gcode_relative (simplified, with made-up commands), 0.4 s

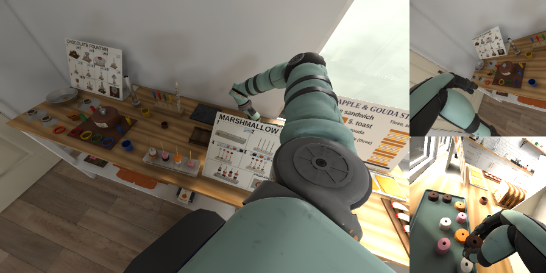R 337 -611 89, 2 -30 -95, -100 -8 0, 19, tips 15 23 104, 18 54 105, 3 55 105. L 414 144 519, 0 0 -100, -100 0 0, 81, tips 13 10 103, 18 -89 104, 3 -90 105. Base. Head -39 47. Camera 108 -52 606, 46 -43 -78, -62 -78 6

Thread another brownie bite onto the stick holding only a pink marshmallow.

T1 G91 G1 X-52.7 Y-72.5 Z-20.9 A0.2 B-0.1 C-7.8 S4.5
T1 M100 (thumb) -1.3 0.1 0.7
T2 G91 G1 X-0.1 Y-0.3 Z0.0
